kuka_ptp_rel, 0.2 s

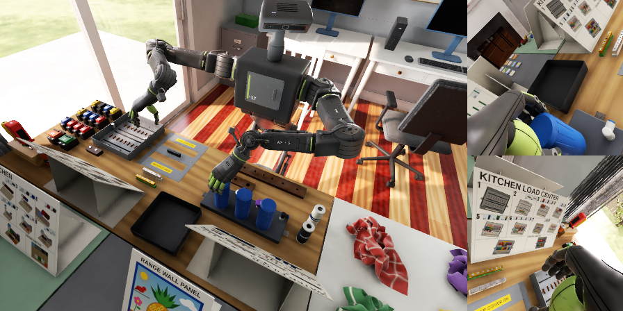R joints 111 72 -100 122 -116 101 -84, 432 -376 270, -1 -1 -100, 64 -77 0, 58, tips 15 11 124, 21 83 125, 4 84 125, -12 84 122, -27 86 109. L joints 96 29 -104 109 59 -55 62, 486 10 168, 0 -1 -100, -86 51 0, 51, tips 16 -15 124, 22 -80 125, 4 -82 125, -12 -74 122, -27 -76 109. Torso joints 362. Base. Camera 965 263 891, -63 -28 -72, -45 89 5

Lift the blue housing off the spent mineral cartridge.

R: GRIP(58.2)
L: PTP_REL {A1 -1.61, A2 -6.06, A3 2.15, A4 -0.32, A5 -4.64, A6 -18.10, A7 25.20}
L: GRIP(36.2)
